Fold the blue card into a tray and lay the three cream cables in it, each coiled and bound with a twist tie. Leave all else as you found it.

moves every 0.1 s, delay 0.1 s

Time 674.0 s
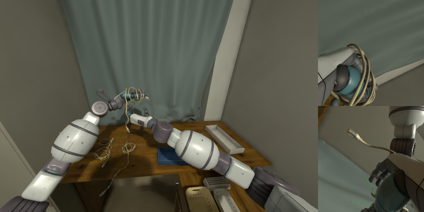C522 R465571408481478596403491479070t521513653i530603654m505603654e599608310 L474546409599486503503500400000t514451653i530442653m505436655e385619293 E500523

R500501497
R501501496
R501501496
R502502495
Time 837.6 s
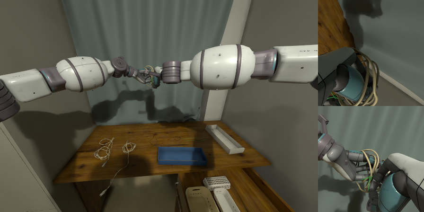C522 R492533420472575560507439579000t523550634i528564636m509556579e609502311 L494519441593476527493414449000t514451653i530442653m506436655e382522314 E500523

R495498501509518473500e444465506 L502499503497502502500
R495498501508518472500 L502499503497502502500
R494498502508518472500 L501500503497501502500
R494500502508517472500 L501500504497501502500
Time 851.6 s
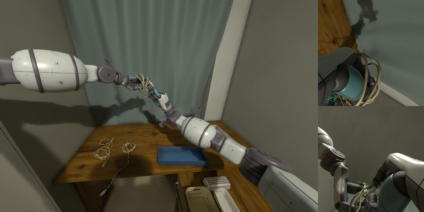C522 R485541411425454548513419443000t524542632i527569635m509554585e596593319 L479528424590486541514419444000t514451654i530442653m505436655e367505294 E500523

hold
Rm500500496
hold
hold
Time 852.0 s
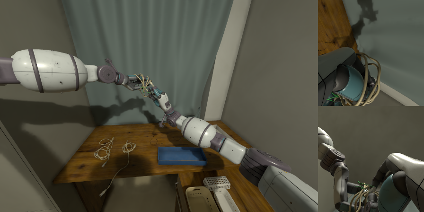C522 R484541411425454548513419443000t523542632i527569635m509554581e596593319 L479528424590486541514419444000t514451654i530442653m505436655e367505294 E500523

Rm500502499
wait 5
R502501501
hold
hold
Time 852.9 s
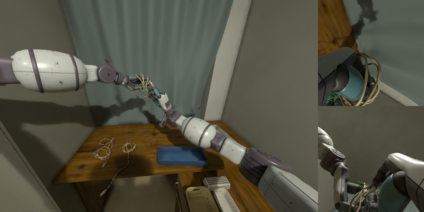C522 R485541411425454548513419443000t523542632i527569635m509556579e596593319 L479528424590486541514419444000t514451654i530442653m505436655e367505294 E500523

hold
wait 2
R501505501
R503510502
R503514503
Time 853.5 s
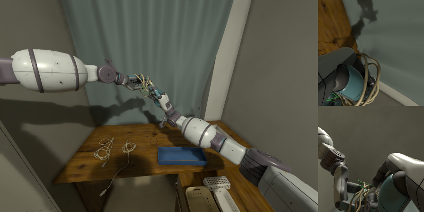C522 R485542412425454548513419443000t523542633i527569635m509556579e596593319 L479528424590486541514419443000t514451654i530442653m505436655e367505294 E500523

R503513503t502508497i502492496m500500499e499502500
R503513503e499502500
R503513503e499503499
R503514502t501506498i500493497e499504499
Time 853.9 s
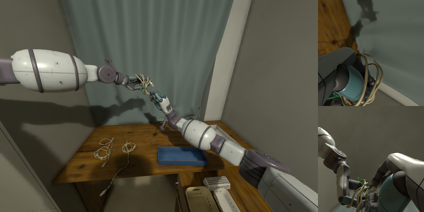C522 R487548413425454548513419443000t524542633i528569635m509556578e596594319 L479528424590486541514419444000t514451654i530442653m505436655e367504294 E500523

R503514502t501503499i500495498e499504499 Lt508488497i499502499m501505498
R504514503m500500501e498504499 Lt508487497i499503499m501506498
R503513503e498504499 Lt509486496i499504498
R503514503t501505498i501494497e498504499 Lt509485496i499505498m500506497
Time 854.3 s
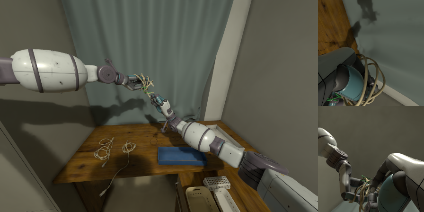C522 R488553414425454548514419443001t524541633i527570636m509556579e595596318 L479528424590486541514419443000t514451654i530442653m506436655e367505294 E500523

R503515502t501506498i501493497 Lt509484496
R503509501t501505498i501494497 Lt509486496i500505498
Rt501504498i501496498 Lt509487497i500504499m501506498
R500500500 Lt508491498i500502499m501505498
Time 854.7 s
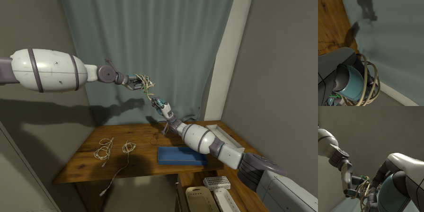C522 R489558414425454548513419443000t524542633i527569636m509556579e594597318 L479528423590486541514419443000t513450653i530442654m505436655e367504294 E500523

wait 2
Lt508490498
hold
Rt500502499i500498499
Rt500500501i500499500
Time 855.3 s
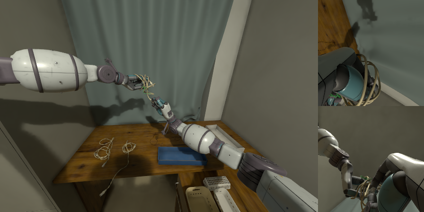C522 R489557414425454548513419443001t524541633i528569636m509556579e594597318 L479528423590486541514419444000t514451654i530442653m505436655e367504294 E500523

Rt500499500i500501500
hold
Rt500499499i500501499
Ri500502500
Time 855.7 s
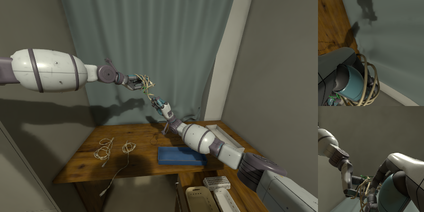C522 R489557414425454548513419443003t523540634i527570636m509556579e594597318 L479528423590486541514419444000t514451654i530442653m505436655e367504294 E500523

Rt501495500i500506500m500500501
Rt501492500i499512499m500499506
Rt501494500i499509499m500500507
Rt501498500i499505500m500500507
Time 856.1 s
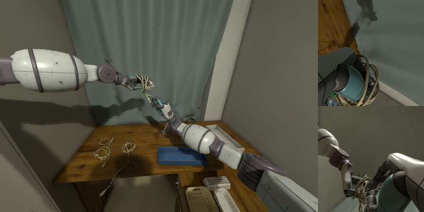C522 R489557414425454548513419443010t524536633i527576636m509555581e594597318 L479528423590486541514419444000t514451654i530442653m505436655e367504294 E500523

Rt500502500m500500507
Rt500503500m500499506
Rm500499505
hold
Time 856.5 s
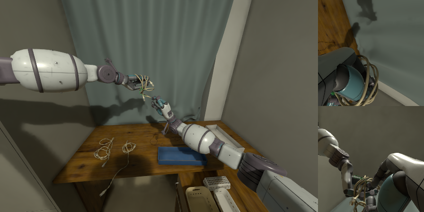C522 R489557414425454548513419443013t524534633i526581636m509555590e594597318 L479528423590486541514419444000t514451654i530442653m505436655e367504294 E500523

hold
hold
R505503497
R515509490
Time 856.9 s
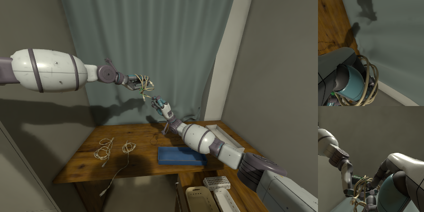C522 R489557414425454548513419443012t524536633i526581636m509554593e594597318 L479528423590486541514419444000t514451654i530442653m505436655e367504294 E500523

R524514486499500500500
R527515485497499500500 L502501499
R526513487493497499500t500496500i499504500e530501483 L503502498501501500500
R524510490488495497500t500492501i499507500 L502504498
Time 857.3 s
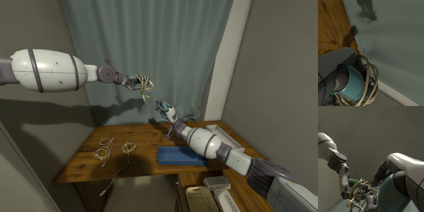C522 R497562410425455549513418445012t524536633i526581636m509554593e603600313 L479528423590486541514419444000t514451654i530442653m505436655e367504294 E500523

R523508494483493496500t500489500i498510499 L502506497500501500500
R522508496479492495500t499489505i498511504 L503507496499502501500
R522507498477491494500t496490508i497511509 L504508496
R523506498476491494500t497494508i498507509 L504508496500502501500
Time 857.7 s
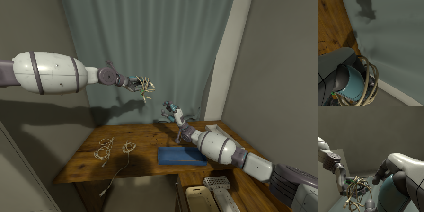C522 R507567407419471551513407467027t524525634i524591636m509554593e617598305 L480531422591487539513419443000t514451654i530442653m505436655e366506294 E500523

R523506499476491494500e535475483 L505508496500503500500
R522506499476492494500t500499502e533472484 L504509497
R521505500476491494500t500499501e530469485 L503508497500502500500
R522506499476491494500t501499501e526468486 L504507496500502501500
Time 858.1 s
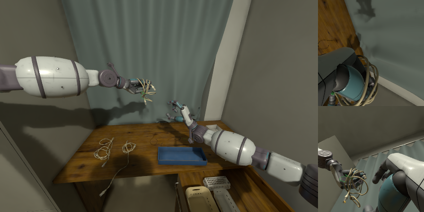C522 R514570406412492547508400498037t521519642i522598645m509554593e631588298 L482533421592487537511419443000t514451654i530442653m505436655e365510295 E500523

R522507500476491494500e524466487 L504509496500502501500
R521507500476491494500e520464490 L505507496500502501500
R521507500476491493500e517461492 L504509496499502501500
R522506501476491493500e514459494 L504507496500502500500
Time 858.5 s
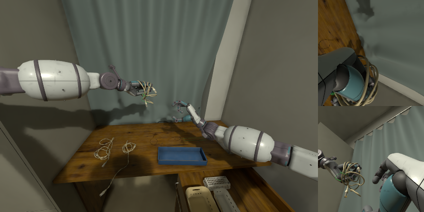C522 R523574405407514534498406533038t522518643i522598645m509554593e641574293 L483537419593488534511419443000t514451654i530442653m505436655e365512296 E500523

R522507501476491493500e510457496 L504508496500502500500
R521508501475491494500e506457499 L504509496500502501500
R521506502475492494500e502456502 L504507496500502501500
R521509502475492493500e497457505 L504510496499502501500
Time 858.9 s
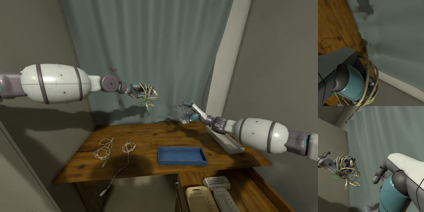C522 R533578405406531510483426565038t522518643i522598645m509554593e645558291 L485540417594489531510419442000t514451654i530442653m505436655e365514297 E500523

R521508502476491493500 L504508497499502500500
R520507502476491493500 L505506497500502500500
R520511501477491493500 L505512496500503501500
R521509501479492493500e488478511 L506513495499503502500
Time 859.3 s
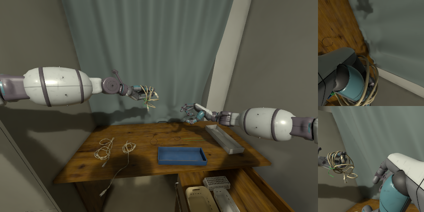C522 R542583404409538486469455583038t522518643i522598645m509554593e643542294 L487544416595490529509418443000t514451654i530442653m505436655e364517298 E500523

R521510502481493493500e489486510 L508515495499503502500
R522511501484494493500e490491509 L511518494499503502500
R522512501487495492500e493498507 L514523493498504503500
R523512501490496492500 L515525492497504503500
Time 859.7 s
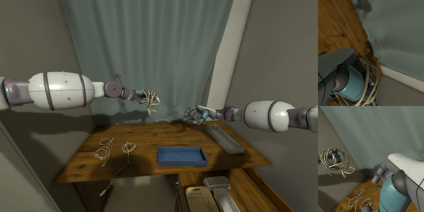C522 R551587404415540466457482588038t522518643i522598645m509554593e638535298 L491551413597493525508418444000t514451654i530442653m505436655e365520299 E500523

R523515500493497492500 L517531491497504504500e509505510
R524515500496498492500 L518535490497505505500e511503511
R524514500499498491500e500500500 L521536489496506506500
R525516500502499491500e505506496 L523542489495506506500
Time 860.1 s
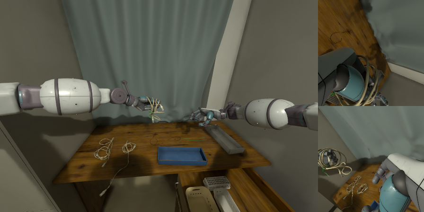C522 R562593403421545458452497588038t522518643i522598645m509554593e636534300 L498563409598499519509416446000t514451654i530442653m505436655e368522303 E500523

R526517500504499491500e506505494 L525544489495506506500
R526516500505500491500 L526544488495506507500
R525517499505500491500 L526545488495506507500
R525517499505500491500e507504493 L525545488495506507500
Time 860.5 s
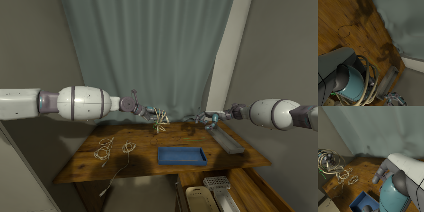C522 R572600403428556460451500587038t522518643i522598645m509554593e638536298 L508582403599509510513414451000t514451654i530442653m505436655e375526310 E500523

R525516500505500491500e508507492 L525546488495506507500
R525516500505500491500 L526545489496506507500
R520513500505500492500 L521536491496505505500
R510507499 L510518496
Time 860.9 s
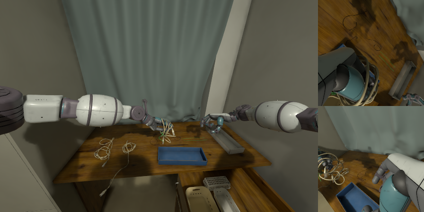C522 R583608403436568464451500587038t522518643i522598645m509554593e641538295 L519601398598519500517412456000t514451654i530442653m505436655e385531318 E500523

Lt508489497
hold
Lt508490498
L500500500
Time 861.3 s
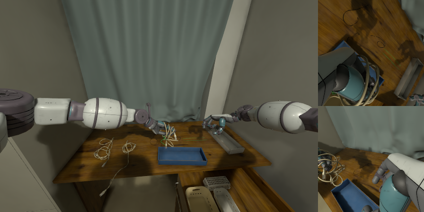C522 R586609403438571466451500587038t522518643i522598645m509554593e642537295 L521606397598520497517411457000t514451654i530442653m505436655e387534320 E500523

R501501501
R501501501 L502500500
L501500500
R500500500
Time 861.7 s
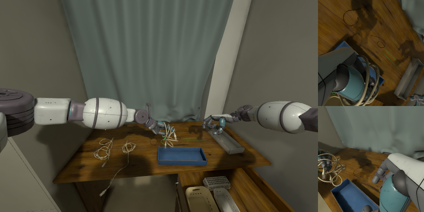C522 R586610403438571466451500587038t522518643i522598645m509554593e642537295 L521606397598521497518411457000t513451654i530442653m505436655e387534320 E500523

hold
L500500500
hold
E500502
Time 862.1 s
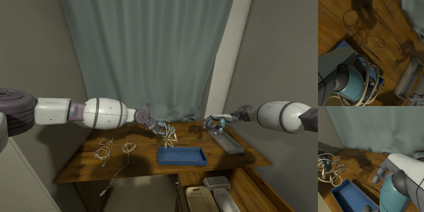C522 R586610403438571466451500587038t522518643i522598645m509554593e642538295 L521606397598521497517411457000t513451654i530442653m505436655e388534320 E500523

E500516
E500537
E500552
E500548
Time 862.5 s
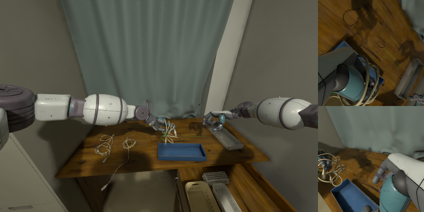C525 R586609404438571466451500587038t522518643i522598645m509554593e642536295 L521605397598521497518411457000t513451654i530442653m505436655e388532320 E500526

hold
hold
hold
hold
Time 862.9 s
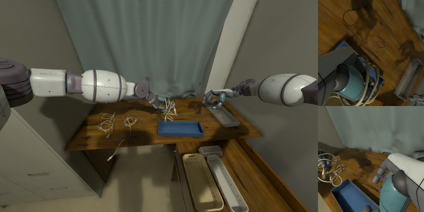C535 R586605405438571466451500587038t522518643i522598645m509554593e642533296 L521602398598521497517411457000t513451654i530442653m505436655e388529321 E500535

hold
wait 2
R492507499 L500512500500500505500e511487504
R485515499 L500524499500500510500e520480507
R482519499 L501529499501500513500
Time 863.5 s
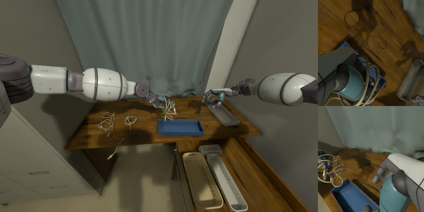C535 R584607404438571466451500587038t522518643i522598645m509554593e642533296 L521605398597525497521412457000t513451654i530442653m505436655e389527322 E500536

R484517499 L500530499501500514500t508488497i499502499
R486514498 L500527499501500514500t509487497i499503499m501505498e526485509
R490510499500500500500 L500524499501501515500t509486496i499504498e525491509
R493507499 L500521498502501517500t509485496i500505498m501506497e524493508
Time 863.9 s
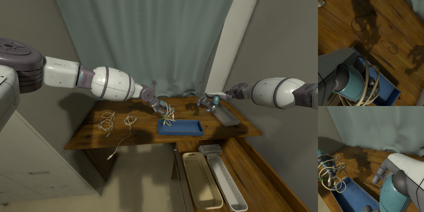C535 R578613404438571466451500587038t522518643i522598645m509554593e640535298 L521617397590543497537418456000t513451654i530442653m506436655e399520325 E500536

R496503499 L499518499503501518500t509484496i500506498e525493508
R498502499 L499517499503502519500e525496508
L500518499503502520500e526500509
L501515500504502519500t509484495m500507497e528501509
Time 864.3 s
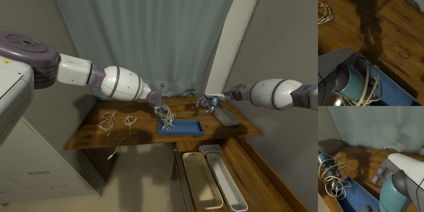C535 R576615404438571465451500587038t522518643i522598645m509554593e640536298 L519626397576564497555432452000t514450654i530442653m506436655e409518328 E500536

L500516500503502518500e525504508
L500509500502501512500e516504505
L500504499e507502502
Lt509485496i499504498
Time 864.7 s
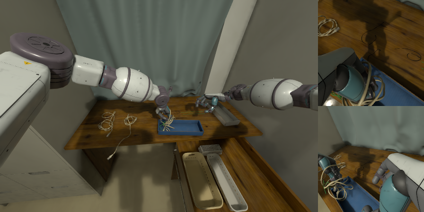C535 R576615404438571466451500587038t522518643i522598645m509554593e640536298 L519632397562578498567446448000t514451654i530443653m505436655e418519331 E500536

Lt508489497i499501499m501504498
Lt508490498
hold
hold
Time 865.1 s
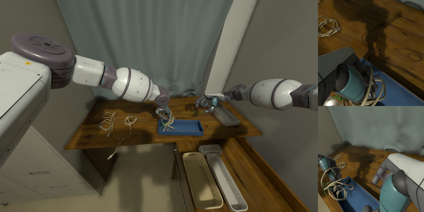C535 R576615404438571466451500587038t522518643i522598645m509554593e640536299 L519632397561579498567447448000t514452654i530443653m506437655e418519332 E500536

hold
R500500500
L500501501500500501500i500501500
L501505504501501506500e509507504
L503510507501502512500e519513507
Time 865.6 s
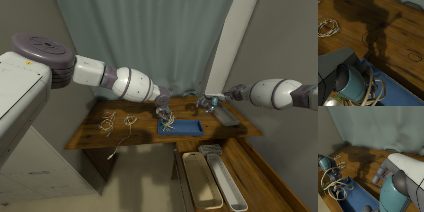C535 R576615404438571466451500587038t522518643i522598645m509554593e640536298 L519632398560580499568448448000t514451654i530443653m506436655e419519332 E500536

L505513508501502514500t508489498e528512508
L506513508502501514500t508488497i499502499m500505498e529511507
L504514505501501514500t508490497i499501499e524517507
L502515503501501513500t508488497i499502499e518522506
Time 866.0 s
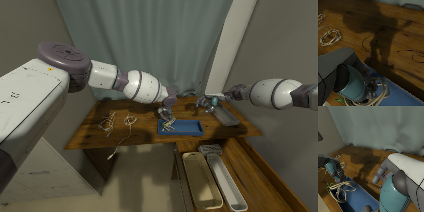C535 R576615404438571466451500587038t522518643i522598645m509554593e640536298 L519637401546589499574461446000t514451654i530442653m506436655e428524334 E500536

L500514502501500511500t508489498e516522505
L500514501501500511500t509487497e515522504
L500516500501500511500t509489498e515525504
L501516500500500510500t509488497e515526503
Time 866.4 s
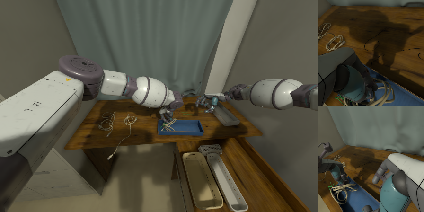C535 R576615404438571466451500587038t522518643i522598645m509554593e640536298 L519644401528596499580476445000t513451654i529442653m505436655e435533336 E500536

L502514501501500510500t509489497e516524502
L500514500501500510500t509490498i500501500e518518501
L501511499500500506500t509489498
L500502501
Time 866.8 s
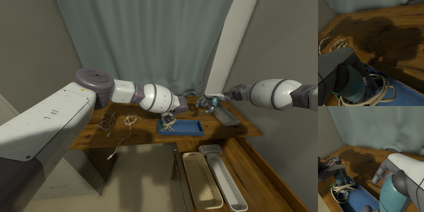C535 R576615404438571465451500587038t522518643i522598645m509554593e640537298 L519650401515599499582488445000t513451653i529442653m505436655e441543338 E500536

hold
hold
hold
hold
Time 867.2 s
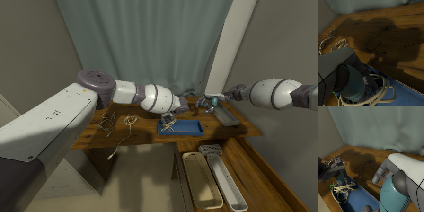C535 R576615404438571466451500587038t522518643i522598645m509554593e640537299 L519651402514599500582488445000t513450654i530442653m505436655e443544338 E500536

hold
L501505500
L501509501
L501512501
